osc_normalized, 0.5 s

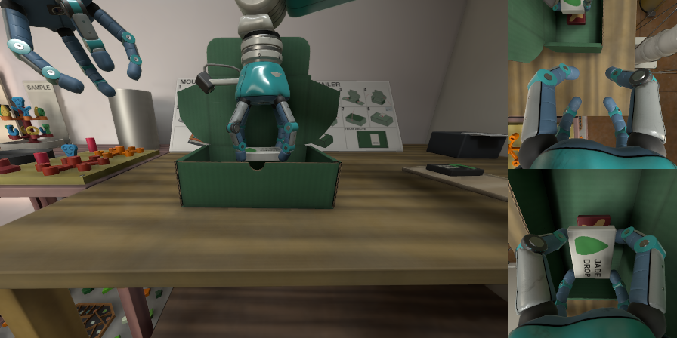R 455 -14 71, -1 -2 -100, 70 -72 1, 75, tips 0 -45 123, 42 0 123, 0 44 123, -43 0 123. L 410 189 176, 1 -47 -89, -71 -62 32, 50, tips 0 32 123, 32 0 123, 0 -32 123, -32 0 123. Base. Head 0 17. Camera 171 0 126, 96 0 -30, 0 -100 0

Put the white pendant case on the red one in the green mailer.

[0.013, 0.027, -0.212, 0.006, 0.004, -0.001, 0.05, 0.000, -0.023, 0.002, 0.050, 0.012, 0.005, 0.000, 0.036, 0.004, -0.042, 0.012, 0.002, 0.000, 0.000, 0.000, 0.000, 0.000, 0.000, 0.20, 0.000, 0.000, 0.000, 0.000, 0.000, 0.000, 0.000, 0.000, 0.000, 0.000, 0.000, 0.000, 0.000, 0.000, 0.000, 0.000, 0.000]
